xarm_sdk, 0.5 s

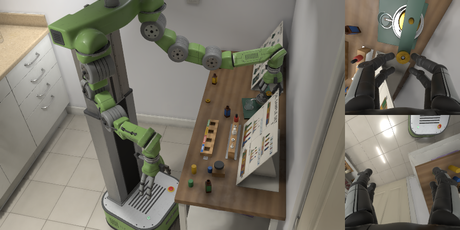R 413 -320 172, 0 0 -100, 0 100 0, 126, tips 18 -74 147, 18 74 147, -18 74 147, -18 -74 147. L 606 457 177, -1 0 -100, 76 64 0, 34, tips 18 25 147, 18 -25 146, -18 -25 146, -18 24 146. Base. Camera 1034 -1022 1350, -44 61 -66, 84 54 -6
right.set_servo_cartesian([413.0, -319.5, 172.0, 180.0, -0.1, 180.0])
right.set_gripper_position(850)
right.move_thumb(18.4, -73.9, 146.7)
right.move_index(18.4, 73.7, 146.7)
right.move_middle(-18.4, 73.7, 146.7)
right.move_ring(-18.4, -73.7, 146.7)
left.set_servo_cartesian([605.8, 457.0, 177.3, -179.9, -0.3, 130.1])
left.set_gripper_position(229)
left.move_thumb(18.4, 25.3, 146.7)
left.move_index(18.4, -24.7, 146.3)
left.move_middle(-18.4, -24.7, 146.4)
left.move_ring(-18.4, 24.1, 146.4)
base.move(0.0, 0.0, 0.0)

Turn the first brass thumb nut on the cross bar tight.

right.set_servo_cartesian([413.0, -319.3, 172.1, 180.0, -0.1, 180.0])
right.move_index(18.4, 73.6, 146.7)
right.move_middle(-18.4, 73.6, 146.7)
right.move_ring(-18.4, -73.6, 146.7)
left.set_servo_cartesian([612.3, 474.6, 176.7, -180.1, 0.2, 192.3])
left.set_gripper_position(231)
left.move_thumb(18.4, 25.7, 145.8)
left.move_index(18.4, -24.7, 146.2)
left.move_middle(-18.4, -24.2, 146.6)
left.move_ring(-18.4, 24.7, 146.3)
base.move(0.0, -0.1, 0.0)
